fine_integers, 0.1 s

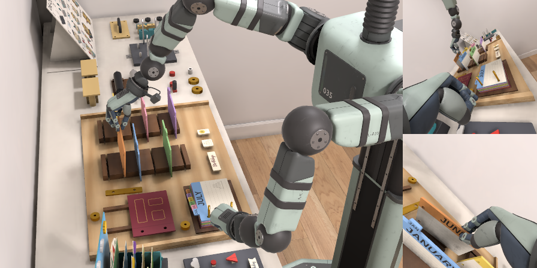R 534 -443 136, 11 8 -99, 96 -25 8, 0, tips 12 31 105, 20 43 106, 5 44 105, -8 34 54. L 423 12 101, -22 -32 -92, -30 92 -25, 0, tips 18 -37 68, 14 -41 105, 5 -36 63, -8 -34 56. Base. Camera 905 812 1087, -36 -71 -60, -89 45 1
53427,-44348,13611,24749,19169,2048,13,1239,3086,10466,2010,4281,10569,494,4437,10462,-810,3393,5441,42347,1176,10056,3932,-28209,4207,0,1785,-3707,6781,1434,-4058,10474,534,-3627,6277,-822,-3394,5608,0,0,0

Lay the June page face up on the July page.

53325,-44219,18296,24748,19173,2040,0,1441,4537,9988,1927,3865,10401,513,4066,10301,-809,3351,5210,42313,1212,10082,3932,-28212,4216,0,1857,-3703,6822,1369,-4028,10468,544,-3610,6320,-801,-3411,5555,0,4,2
